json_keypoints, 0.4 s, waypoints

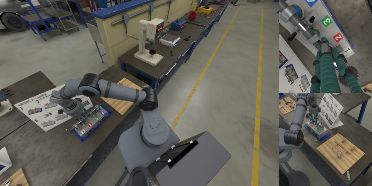R 460 353 125, -1 -1 -100, -90 -44 1, 33. Base. Camera 4 132 847, 49 -30 -81, -52 -85 0
{"arm": {"points": [460.9, 353.8, 244.7, 484.0, 364.7, 124.5, 436.3, 341.6, 125.0]}, "base": [0.0, 0.0, 0.000]}

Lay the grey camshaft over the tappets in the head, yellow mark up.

{"arm": {"points": [459.2, 352.0, 237.1, 477.7, 361.7, 117.0, 439.5, 343.2, 117.1]}}
